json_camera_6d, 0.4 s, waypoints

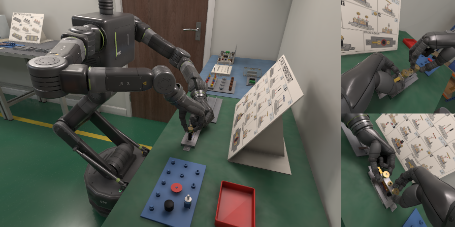R 71 50 768, -2 87 50, 97 -10 21, 14, tips 15 32 125, 24 61 126, 6 62 126, -10 40 66, -21 39 59. L 93 49 834, -55 75 -37, -78 -31 54, 6, tips 16 -32 125, 16 -61 125, 7 -44 65, -10 -42 57, -21 -41 52. Base. Camera 491, 1 -87 -50
{"right": {"position": [0.071, 0.050, 0.768], "rotation": [-0.232, -0.489, 0.841, 0.973, -0.103, 0.208], "gripper": 0.014, "thumb": [0.015, 0.032, 0.125], "index": [0.024, 0.061, 0.126], "middle": [0.006, 0.062, 0.126], "ring": [-0.010, 0.040, 0.066], "little": [-0.021, 0.039, 0.059]}, "left": {"position": [0.093, 0.049, 0.834], "rotation": [-0.284, -0.586, -0.759, -0.785, -0.313, 0.535], "gripper": 0.006, "thumb": [0.016, -0.032, 0.125], "index": [0.016, -0.061, 0.125], "middle": [0.007, -0.044, 0.065], "ring": [-0.010, -0.042, 0.057], "little": [-0.021, -0.041, 0.052]}, "base": [0.000, 0.000, 0.000]}

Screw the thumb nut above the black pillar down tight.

{"right": {"position": [0.071, 0.051, 0.769], "rotation": [0.087, -0.499, 0.862, 0.996, 0.057, -0.068], "gripper": 0.000, "thumb": [0.016, 0.041, 0.122], "index": [0.023, 0.057, 0.124], "middle": [0.006, 0.057, 0.124], "ring": [-0.010, 0.040, 0.063], "little": [-0.020, 0.039, 0.056]}, "left": {"position": [0.093, 0.049, 0.834], "rotation": [-0.284, -0.586, -0.759, -0.783, -0.315, 0.536], "gripper": 0.000, "thumb": [0.016, -0.039, 0.123], "index": [0.016, -0.055, 0.123], "middle": [0.007, -0.044, 0.065], "ring": [-0.010, -0.043, 0.057], "little": [-0.021, -0.041, 0.052]}, "base": [0.000, 0.000, 0.000]}
